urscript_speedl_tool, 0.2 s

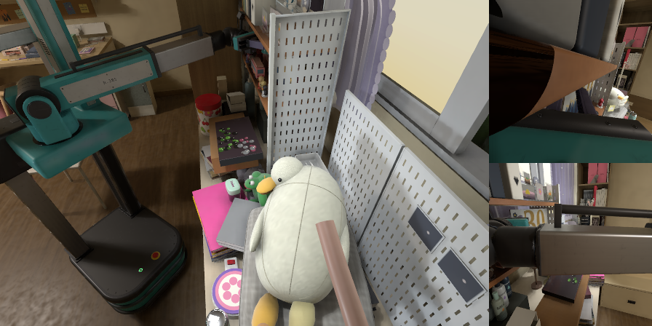R 99 312 983, 66 -7 -75, -75 0 -66, 27. Camera 1565, -3 66 75, 100 4 0

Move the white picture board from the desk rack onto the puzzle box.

speedl(in_tool([0.002, 0.034, -0.011, -0.11, 0.00, -0.01]), a=5)
rq_move(209)
